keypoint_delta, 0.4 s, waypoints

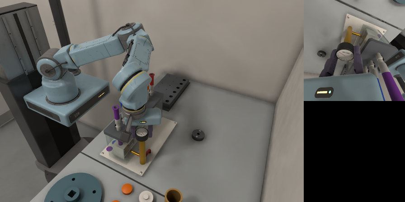R -49 489 457, 0 100 -1, -100 0 -5, 40. Camera 1464, 0 62 79, 100 0 0

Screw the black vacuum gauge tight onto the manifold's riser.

R502501509486500478512500522
